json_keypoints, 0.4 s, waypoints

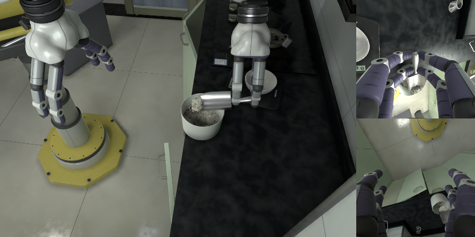R 550 157 253, 0 0 -100, -60 80 0, 202, tips 29 -117 235, 29 116 235, -29 116 235, -29 -116 235. L 747 630 162, 39 -16 -90, 71 -57 41, 14, tips 30 19 233, 29 -21 234, -29 -17 234, -29 16 233. Camera 1184 184 833, -55 25 -80, 44 90 -1
{"right": {"points": [549.4, 157.3, 372.8, 616.5, 69.0, 252.9, 482.5, 245.6, 252.7], "thumb": [29.5, -116.6, 234.7], "index": [29.5, 116.4, 234.7], "middle": [-29.5, 116.4, 234.7], "ring": [-29.5, -116.4, 234.7]}, "left": {"points": [699.9, 649.8, 270.7, 759.3, 620.3, 169.2, 735.2, 639.7, 155.2], "thumb": [29.7, 18.8, 233.2], "index": [29.5, -20.7, 233.5], "middle": [-29.5, -17.0, 233.8], "ring": [-29.5, 15.9, 233.2]}}

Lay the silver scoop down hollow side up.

{"right": {"points": [549.1, 157.5, 373.0, 616.1, 69.2, 252.9, 482.1, 245.8, 253.0]}, "left": {"points": [701.2, 655.1, 273.6, 755.1, 628.5, 169.2, 740.6, 639.6, 160.9], "thumb": [29.6, -4.6, 222.3], "index": [29.5, 15.1, 215.7], "middle": [-29.5, 18.1, 215.7], "ring": [-29.5, -15.9, 217.5]}}
